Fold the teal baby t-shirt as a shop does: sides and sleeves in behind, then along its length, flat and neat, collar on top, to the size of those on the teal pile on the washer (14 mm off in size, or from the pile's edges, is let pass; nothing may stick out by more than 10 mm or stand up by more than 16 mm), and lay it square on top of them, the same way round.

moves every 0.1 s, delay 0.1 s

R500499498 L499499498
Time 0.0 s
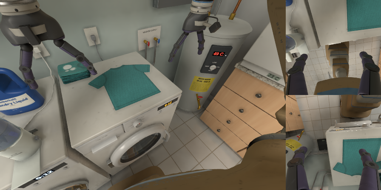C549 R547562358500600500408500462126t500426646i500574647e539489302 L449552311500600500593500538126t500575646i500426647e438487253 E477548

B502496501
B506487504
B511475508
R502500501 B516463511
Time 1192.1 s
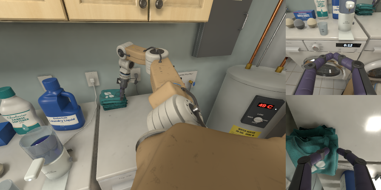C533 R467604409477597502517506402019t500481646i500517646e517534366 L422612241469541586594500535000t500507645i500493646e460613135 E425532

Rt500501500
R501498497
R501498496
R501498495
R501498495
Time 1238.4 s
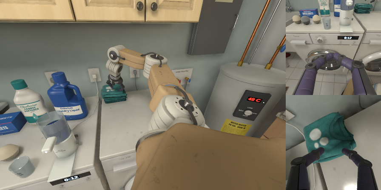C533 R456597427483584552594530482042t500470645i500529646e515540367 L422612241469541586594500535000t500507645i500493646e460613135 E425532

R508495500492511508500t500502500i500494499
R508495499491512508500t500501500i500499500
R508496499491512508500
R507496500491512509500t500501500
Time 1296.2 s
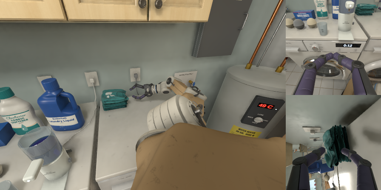C533 R485606425408530525529595492039t500472646i500528647e556572352 L422612241469541586594500535000t500507645i500493646e459613135 E425532

hold
R501498499
hold
R499499500500498499500
R497499501500497498500
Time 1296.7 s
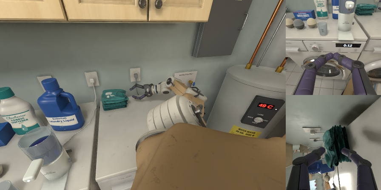C533 R485606425408530525529595492039t500472646i500528647e556572352 L422612241469541586594500535000t500507645i500493646e459613135 E425532

R496499501500497497500
R496498501500497497500
R496498501500497497500
R495498501500497497500
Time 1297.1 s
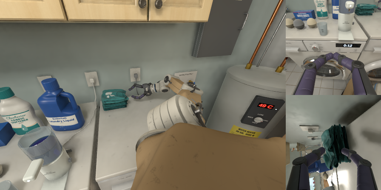C533 R483606426408533520533594493039t500472646i500528647e553568355 L422612241469541586594500535000t500507645i500493646e459613135 E425532

R495499500500497497500
R495498500500497497500t500499500i500501500
R495498500500497497500
R495498500499497497500
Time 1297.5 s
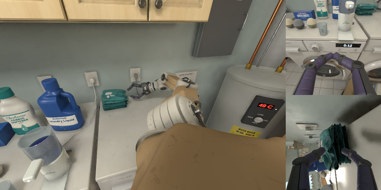C533 R481606427409537516537593494040t500471646i500528647e549564359 L422612241469541586594500535000t500507645i500493646e459613135 E425532

R494498500500498497500
R494498500500498497500
R495498499500498498500
R495497499500498498500
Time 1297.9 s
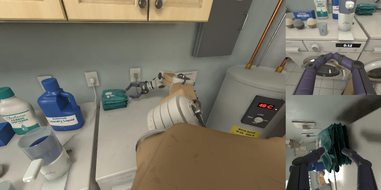C533 R478607427410541512541591495041t500471646i500528647e544560362 L422612241469541586594500535000t500507645i500493646e459613135 E425532

R495498499500498498500
R495498499
R495498499
R495498498500500500500
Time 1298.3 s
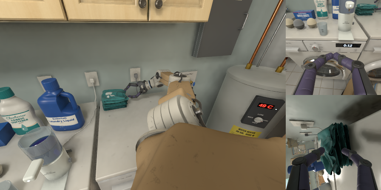C533 R476607428410543510543590496041t500471646i500528647e542559363 L422612241469541586594500535000t500507645i500493646e460613135 E425532

R497498498
R499498498
hold
hold
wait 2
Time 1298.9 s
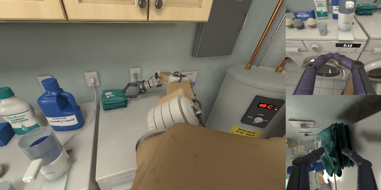C533 R475607428410543510543590495041t500471646i500529647e541559363 L422612241469541586594500535000t500507645i500493646e459613135 E425532

R499497497e503500499
R498497497e504499499
Re503499499
R500498497
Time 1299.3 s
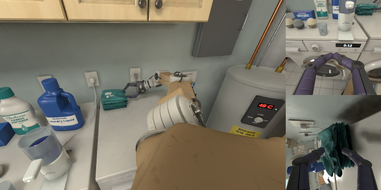C533 R474607427410543510543590496041t500471646i500529647e543559362 L422612241469541586594500535000t500507645i500493646e460613135 E425532

hold
hold
R501497498
R502496499499500500500
R504494499
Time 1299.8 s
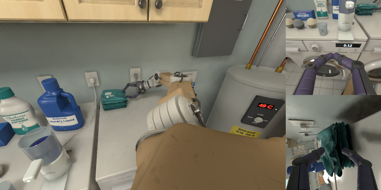C533 R474607427410543510543590495041t500471646i500529647e543559362 L422612241469541586594500535000t500507645i500493646e460613135 E425532

R505493499499501500500
R505493498499501500500
R505494498498501499500
R505494499 Li500504498
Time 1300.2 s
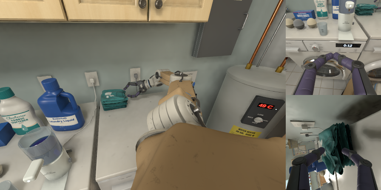C533 R476605428411544510543590493041t500471646i500529647e543557362 L422612241469541586594500535000t500507645i500493646e460613135 E425532

R505494499499501500500
R503493498497503500500
R502492498495504499500 Li500504499
R501491497494504498500t500501500i500499500
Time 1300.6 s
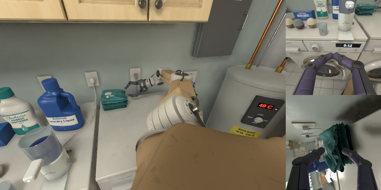C533 R477603428411545511543589488041t500471646i500529647e544557362 L422612241469541586594500535000t500507645i500494646e460613135 E425532

R500491497494504498500
R500492497493505499500
R500492497493505499500
R500492497492505498500t500501500i500499500
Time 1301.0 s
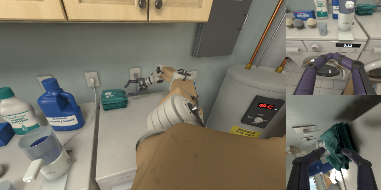C533 R477601428413547513544587479040t500472646i500528647e544556362 L422612241469541586594500535000t500507645i500494647e460613135 E425532

R500492497492506498500
R500492498491507498500t500503499i500495499
R500492497490507498500t500501500i500499500
R500494497490507498500 Li500503498
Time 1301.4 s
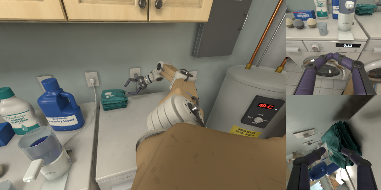C533 R477599427415551514544583465037t500473646i500527647e545556362 L422612241469541586594500535000t500507645i500494647e460613135 E425532

R499495497490507498500i500501500
R499496497490507498500
R499496497490507498500t500501500i500499500
R500498497490507497500
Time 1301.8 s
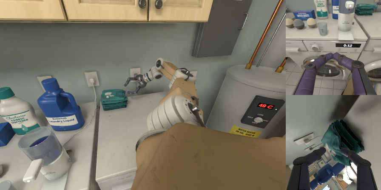C533 R476598427418556515542575448036t500473646i500526646e545555362 L422612241469541586594500535000t500507645i500493646e460613135 E425532

R499498498491507497500
R499498498491507498500
R499497498490507498500
R499497498490507498500
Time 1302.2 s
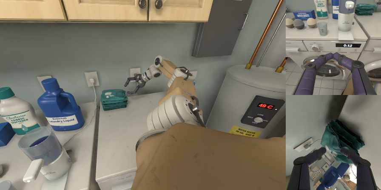C533 R476598426422561515537564433034t500474646i500525646e543553363 L422612241469541586594500535000t500507645i500493646e460613135 E425532

R499498498490507498500t500501500i500499500
R498499498490507498500
R498499497490507497500
R498498497490507497500
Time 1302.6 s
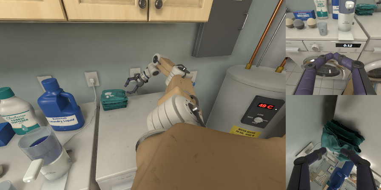C533 R475598426425565513531552420033t500475646i500524646e540551364 L422612241469541586594500535000t500507645i500493646e460613135 E425532

R498498498490507498500t500501500i500499500
R498499498490507498500
R498499498490507497500
R497499497490507497500
